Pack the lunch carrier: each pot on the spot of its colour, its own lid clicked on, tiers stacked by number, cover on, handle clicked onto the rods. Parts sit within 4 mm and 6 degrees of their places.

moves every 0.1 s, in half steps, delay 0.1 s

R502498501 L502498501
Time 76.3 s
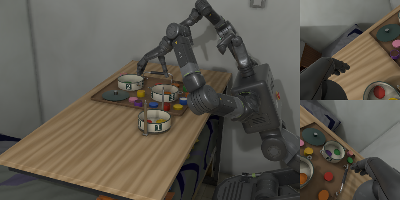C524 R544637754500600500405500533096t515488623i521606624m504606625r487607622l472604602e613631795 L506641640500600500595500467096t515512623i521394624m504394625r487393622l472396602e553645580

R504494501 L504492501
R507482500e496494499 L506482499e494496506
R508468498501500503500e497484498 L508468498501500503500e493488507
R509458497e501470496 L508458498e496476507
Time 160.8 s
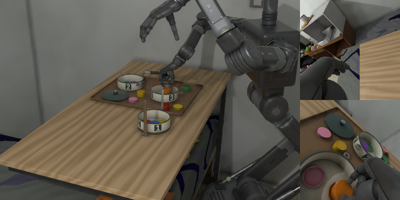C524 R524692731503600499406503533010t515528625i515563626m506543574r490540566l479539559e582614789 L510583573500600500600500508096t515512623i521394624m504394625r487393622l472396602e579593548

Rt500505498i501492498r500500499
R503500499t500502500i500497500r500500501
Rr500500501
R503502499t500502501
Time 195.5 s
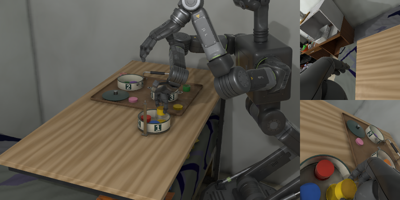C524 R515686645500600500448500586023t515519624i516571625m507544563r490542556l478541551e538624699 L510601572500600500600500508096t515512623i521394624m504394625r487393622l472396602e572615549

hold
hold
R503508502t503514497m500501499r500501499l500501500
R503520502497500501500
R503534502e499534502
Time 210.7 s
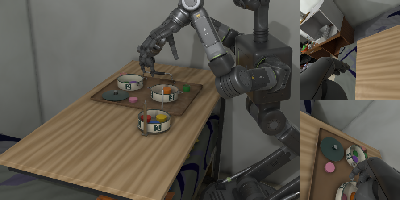C524 R498657690513599508439502579036t516511625i515582625m507544575r490540566l479539560e546594735 L510601572500600500600500508096t515512623i521394624m504394625r487393622l472396602e572615548

R464506611497492505500e525512582
R464510611498492506500e523526580
R464514611498494506500
R464520611498494503500
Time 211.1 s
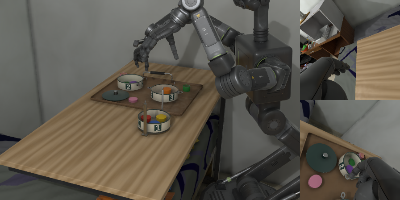C524 R491658709510599507435502576036t516511625i515582625m507544575r490540566l479539560e551596752 L510601572500600500600500508096t515512623i521394624m504394625r487393622l472396602e573615548

R464522608498492503500
R464524608498492503500
R465526606497492505500e529526551
R466532605497492505500
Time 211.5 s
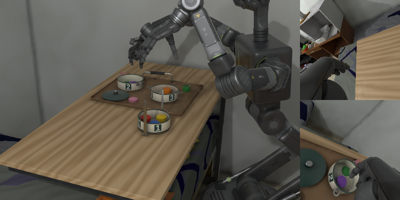C524 R482663734507600505430501572036t516511625i515582625m507544575r490540566l479539560e557603765 L510601573500600500600500508096t515512623i521394624m504394625r487393622l472396602e572615548

R466534605497492505500
R467538603498494503500
R467538603498494503500e513528523
R466540602498492503500
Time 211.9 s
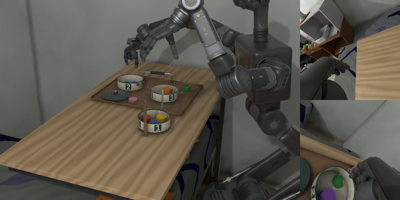C524 R475670755505600503427501568036t516511625i515582625m507544575r490540566l479539560e561610773 L510601573500600500600500508096t515512623i521394624m504394625r487393622l472396602e572615548

R467538600497492505500
R467540600497492505500
R467538600497492505500
R467540596497492505500
